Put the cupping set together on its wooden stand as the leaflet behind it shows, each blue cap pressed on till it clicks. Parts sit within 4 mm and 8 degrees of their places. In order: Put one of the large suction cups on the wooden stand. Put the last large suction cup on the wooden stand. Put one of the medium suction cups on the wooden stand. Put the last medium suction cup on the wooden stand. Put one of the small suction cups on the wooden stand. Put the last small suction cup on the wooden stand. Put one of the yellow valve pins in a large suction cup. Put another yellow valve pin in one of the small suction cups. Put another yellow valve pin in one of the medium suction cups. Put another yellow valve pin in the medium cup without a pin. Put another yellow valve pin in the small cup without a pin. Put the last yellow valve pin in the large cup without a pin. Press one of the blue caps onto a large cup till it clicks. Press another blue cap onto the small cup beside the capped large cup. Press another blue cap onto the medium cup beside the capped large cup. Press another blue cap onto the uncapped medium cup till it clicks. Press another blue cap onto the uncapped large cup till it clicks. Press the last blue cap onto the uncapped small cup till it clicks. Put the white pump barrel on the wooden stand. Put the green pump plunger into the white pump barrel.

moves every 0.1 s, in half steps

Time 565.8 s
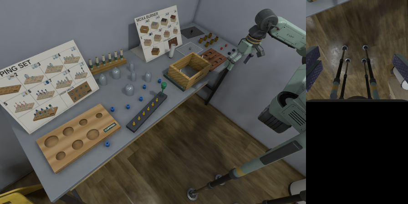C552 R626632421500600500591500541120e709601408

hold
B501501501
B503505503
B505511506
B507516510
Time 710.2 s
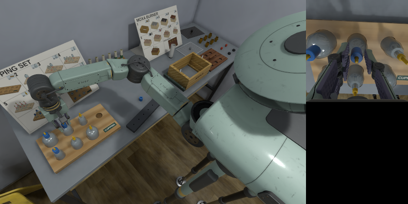C552 R415673343500600500570500571028e494621386

R500480500
R500456502
R506434506
R517426511500500500505
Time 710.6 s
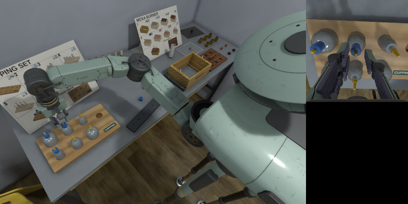C552 R415665344500600500570500571028e495617385

R544446530
R569472548e563476552
R584500561
R590516565
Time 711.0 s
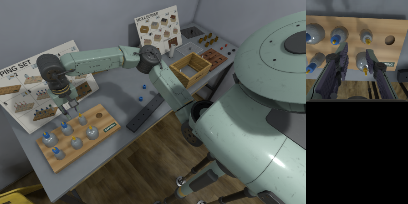C552 R428658353499600500570500571033e507612394

R592524565
R594526565
R594526565
R592526565
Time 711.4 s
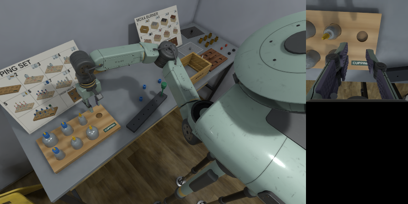C552 R448663366499600500570500571033e527615408

R592526565
R592526565
R592528565
R592526565
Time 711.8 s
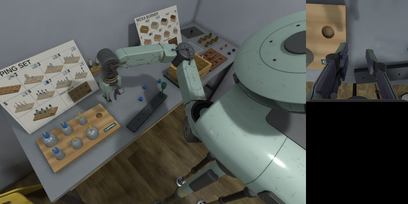C552 R467668380499600500570500571033e550619415

R594526565
R592524563
R594526565
R590528563
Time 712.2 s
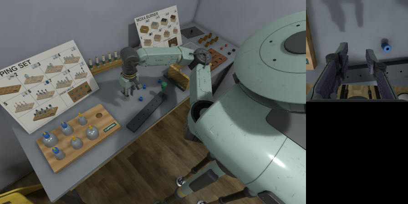C552 R484673392499600500570500571033e574626416

R579538557
R565544546
R540544528
R519538511
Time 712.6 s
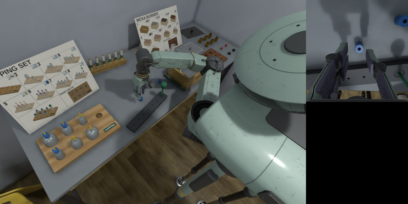C552 R501682403499600500570501571033e590633413

R504522504
hold
hold
hold
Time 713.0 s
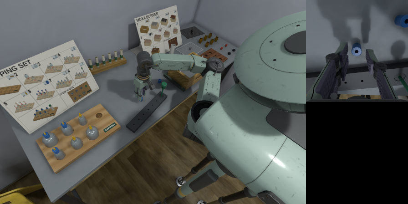C552 R501685404500600500570500571033e591634413

R500516498
R500532498
R500534498
R500526500
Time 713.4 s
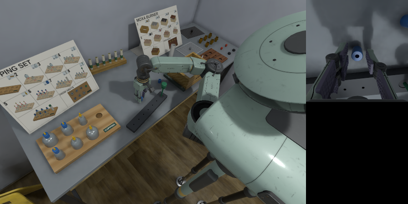C552 R501690404500600500570500571033e591637414

R502516500
hold
R500500500
hold
R500500500500500500484
hold
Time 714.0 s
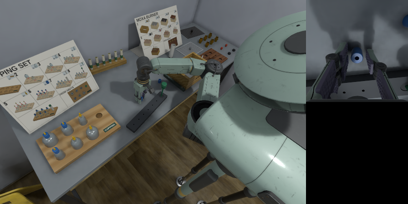C552 R501692404500600500570500571032e591638414

hold
hold
hold
hold
R500496500500500500497
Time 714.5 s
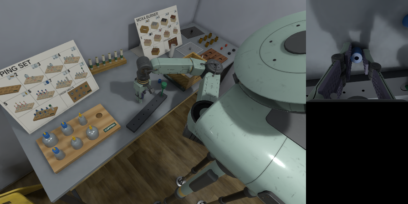C552 R502692404500600500570500571019e591638414

R498480500
R494462496
R481444479
R464434460
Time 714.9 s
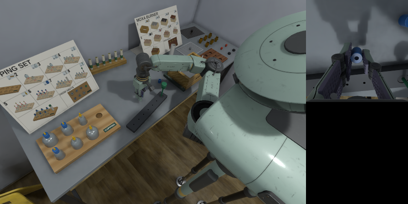C552 R500684402500600500570500571019e589634414

R444440441
R434454430
R432468426
R429472424
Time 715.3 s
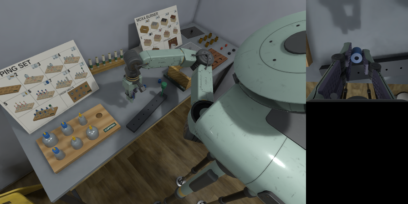C552 R487674388500600500570499571019e571625417

R427474422
R427474422
R427474422e401464484
R429474424
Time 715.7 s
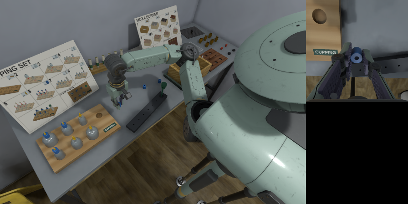C552 R471668372501600500570499571019e550618415

R429474422
R429474422
R427474424
R427472424
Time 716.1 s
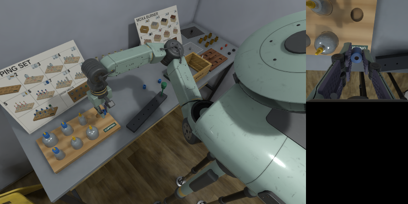C552 R458663357501600500570499571019e528612407

R429474424
R427474422
R429476424
R432480426
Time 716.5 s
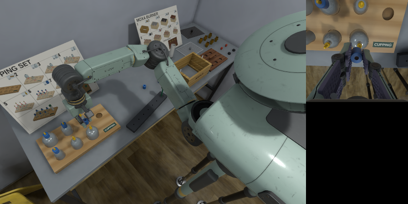C552 R441657338501600500570499571019e509608395

R440500437
R451518449
R470530472
R487530489
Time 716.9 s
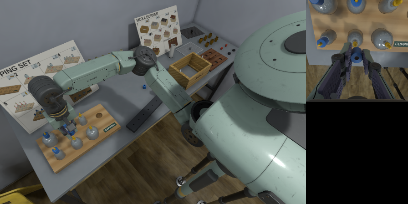C552 R431659327501600500570499571019e498609385

R498524498
R500514500
hold
R500504502
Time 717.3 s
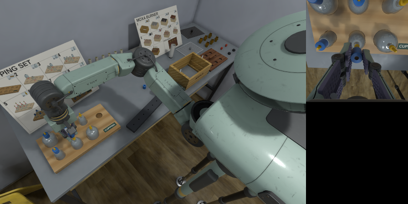C552 R430663327500600500570500571019e498611386

R500502500
hold
hold
R500512500500500500490
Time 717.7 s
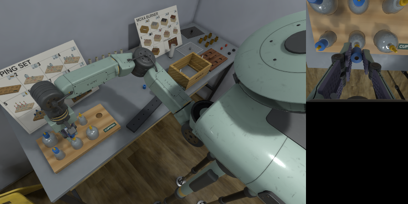C552 R430663327500600500570500571019e498611386

R500526500
R500536500
R500538500
R500532500
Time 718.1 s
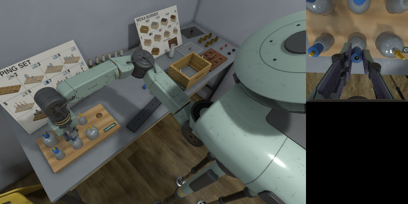C552 R430670327500600500570499571019e497614387

R500522500
R502512500
hold
hold
hold
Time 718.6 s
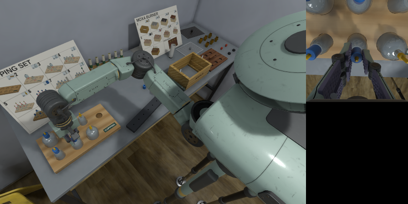C552 R430673327500600500570500571019e497616387

R500510500
R500518500
R500522500
R500528500
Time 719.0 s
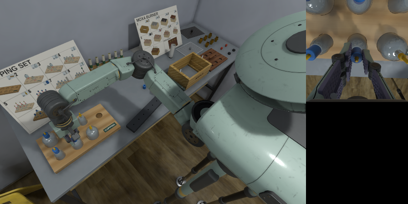C552 R430673327499600500570500571019e497616387

hold
R500528500
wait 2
R500514500
R500504500500500498510
R500500500500500500509
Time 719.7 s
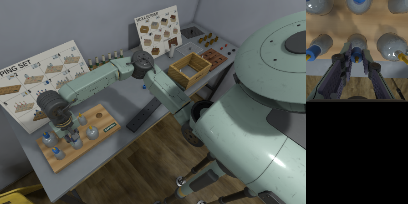C552 R430673327500600500570500571019e497616387

hold
hold
R500496500
R500480500
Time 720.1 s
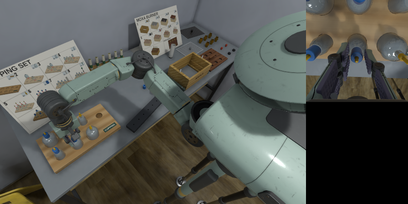C552 R430673327500600500570500571028e497616387

R500458502
R504436506
R511426515500500498505
R530442540e539468522
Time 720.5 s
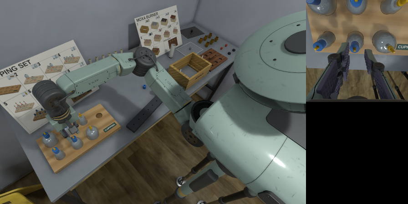C552 R431661329500600500570500571029e499610387

R548470563500500500500
R561494581
R563512586
R565520588
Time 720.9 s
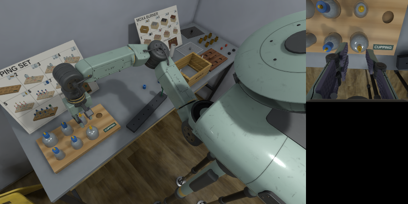C552 R441657342499600500570500571033e515609399

R565522588
R565520588
R565520588
R565522588
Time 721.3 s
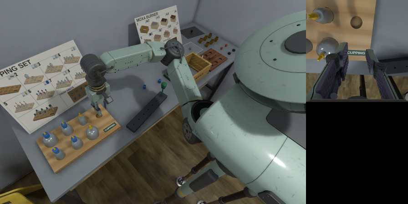C552 R457662363499600500570500571033e534613410

R565522588
R565520588
R565520586
R565520586
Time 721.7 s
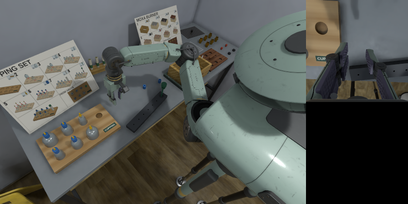C552 R471667382499600500570501571033e554619416

R565520588
R565520588e586516499
R565520590e584518495
R563520586
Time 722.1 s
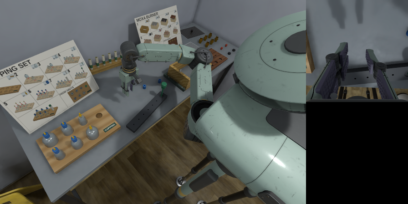C552 R485671401499600500570500571033e574624416

R565520588
R567520590
R563522584
R557534577
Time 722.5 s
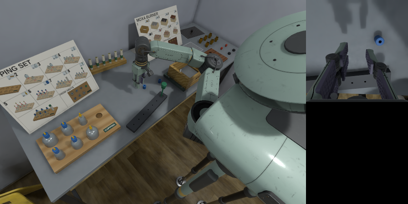C552 R499675420499600500570501571033e588630414

R546542561
R528542538
R513534517
R502520504
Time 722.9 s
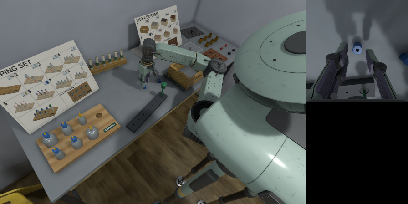C552 R506684429500600500570500571033e594635412

hold
hold
hold
R500516498
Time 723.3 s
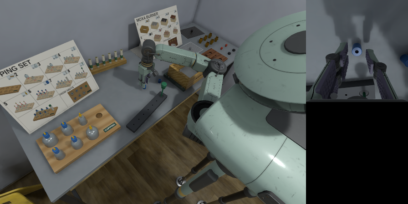C552 R506685429500600500570500571033e594636412

R502532498
R502536498
R500528500
R498514500
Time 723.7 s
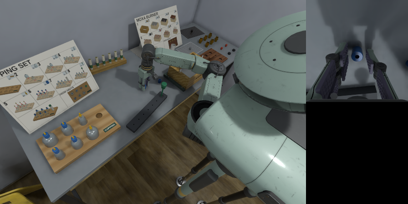C552 R506691429500600500570500571033e595639412

hold
R500500500
hold
R500500500500500500484
hold
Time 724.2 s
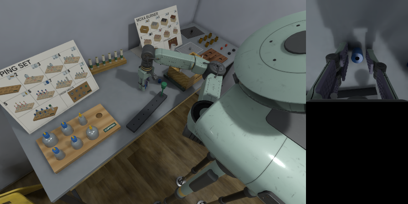C552 R506692429500600500570500571031e595639412

hold
hold
hold
hold
R500498500
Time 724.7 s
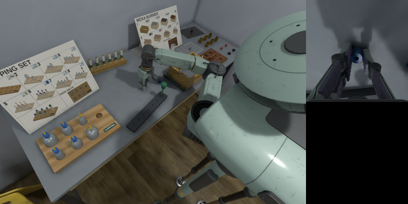C552 R506692429500600500570500571019e595639412

R500480498500500500497
R498460494
R485442477
R467434456
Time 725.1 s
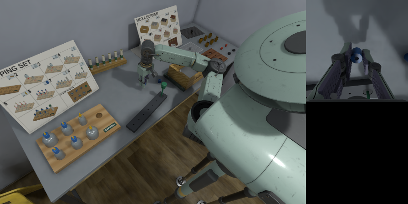C552 R504682425500600500570500571019e593635412

R452442433
R443460421
R441470415
R439474413
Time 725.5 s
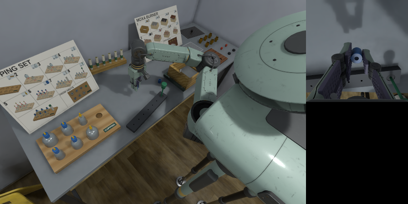C552 R492673409500600501570500571019e583628415

R439474413
R439476411
R439476411
R439476413
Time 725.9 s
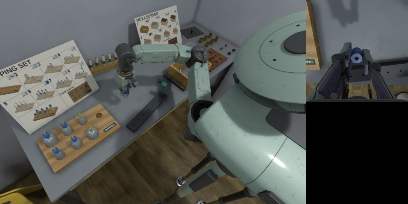C552 R479668390500600501570499571019e566622416

R439474413
R439476415
R441476415
R441476415
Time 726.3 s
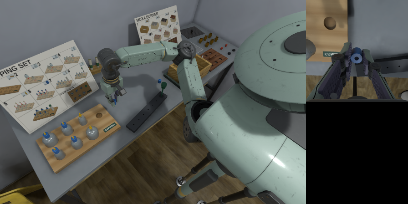C552 R466663371500600501570499571019e547615414

R439476411
R439476411
R439476413
R441478415
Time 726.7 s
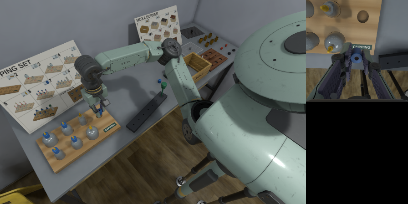C552 R454658355501600501570499571019e527610406

R448494425
R456510438
R474522463
R487528483
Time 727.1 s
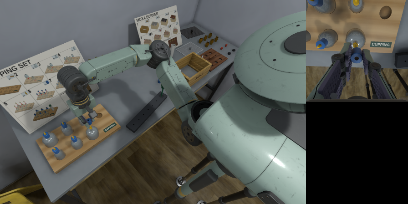C552 R445659342501600501570499571019e514609398

R496522496
R500514500
hold
R500504500
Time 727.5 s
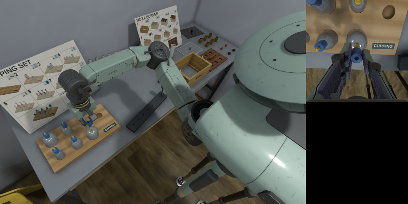C552 R445663341500600500570500571019e514610399

hold
hold
hold
R500512500500500500490
R500526500
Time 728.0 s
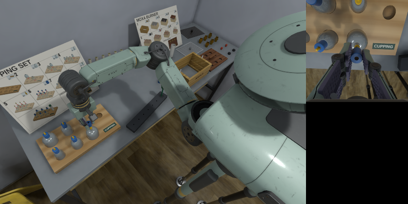C552 R445664341500600500570500571019e513611399

R502536500
R500536502
R500532502
R500524500
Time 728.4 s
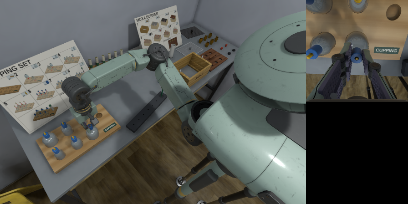C552 R445671341500600500570500571019e513614400

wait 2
R500500500
hold
R500502500
R500510500
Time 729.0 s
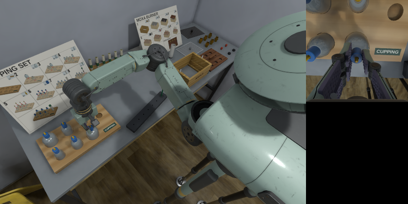C552 R445673341500600500570500571019e513615400

R500518500
R500524500
R500528500
R500528500
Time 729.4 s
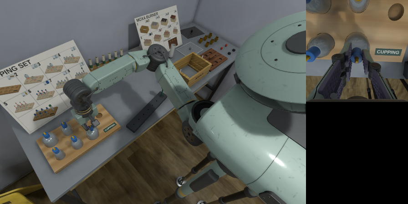C552 R445673341499600500570500571019e513615400

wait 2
R500514500
R500504500500500498510
R500500500500500498509
hold
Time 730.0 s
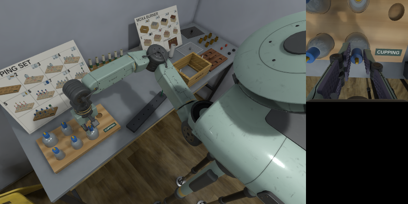C552 R445674341500600500570500571027e513616400

hold
R500496500
R500482500
R500460502
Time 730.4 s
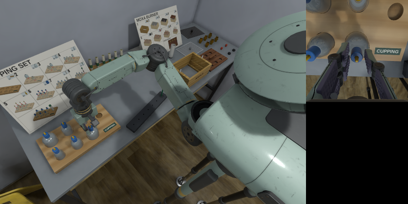C552 R445672341500600500570500571028e513615400

R504438506e514466495
R513428513500500500505
R530442536
R550464559
